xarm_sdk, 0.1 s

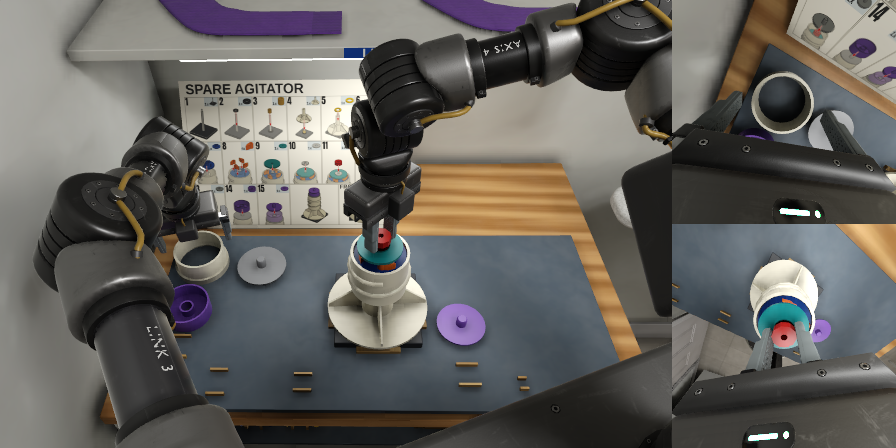R 517 -12 212, 0 0 -100, 40 -92 0, 31. L 738 263 86, 26 -2 -97, -9 -100 0, 110. Base. Camera 27 221 814, 65 -22 -73, -34 -94 -2
right.set_servo_cartesian([516.8, -12.3, 212.5, 180.0, 0.2, 23.5])
right.set_gripper_position(238)
left.set_servo_cartesian([738.0, 263.3, 85.7, 180.0, -15.0, -5.4])
left.set_gripper_position(850)
base.move(0.0, 0.0, 0.0)

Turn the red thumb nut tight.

right.set_servo_cartesian([516.6, -11.9, 213.5, 179.9, 0.0, -7.7])
right.set_gripper_position(141)
left.set_servo_cartesian([737.9, 263.1, 85.9, 180.0, -15.0, -5.4])
base.move(0.1, 0.0, 0.0)
